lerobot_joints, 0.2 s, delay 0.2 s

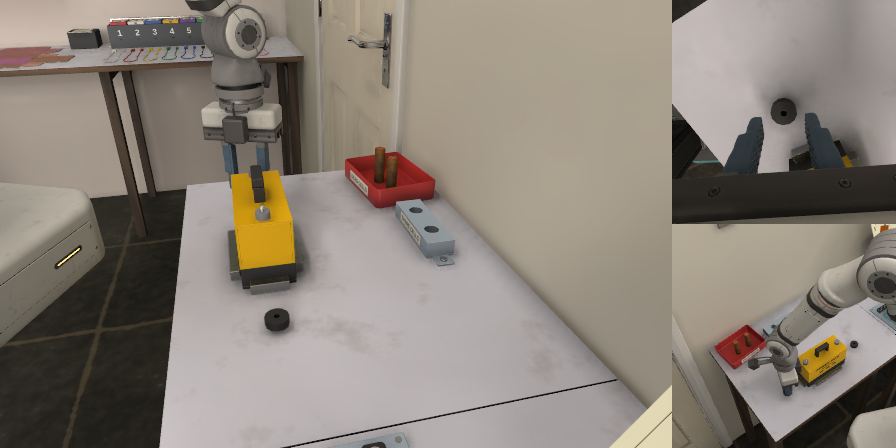R joints -54 29 122 0 30 -39, 321 352 870, 0 -1 -100, 100 6 0, 38. Torso joints 493. Base. Camera 605 -312 1182, -18 86 -49, 98 20 -1
{"j1.pos": -53.5, "j2.pos": 28.5, "j3.pos": 122.0, "j4.pos": -0.3, "j5.pos": 29.9, "j6.pos": -39.4, "grip.pos": 34, "t1.pos": 493.1, "forward.pos": 0.0, "left.pos": 0.0, "turn_left.pos": 0.0}

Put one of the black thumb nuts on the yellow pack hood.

{"j1.pos": -53.5, "j2.pos": 29.4, "j3.pos": 122.1, "j4.pos": 0.2, "j5.pos": 29.0, "j6.pos": -40.3, "grip.pos": 34, "t1.pos": 493.0, "forward.pos": -0.2, "left.pos": 0.0, "turn_left.pos": 0.0}
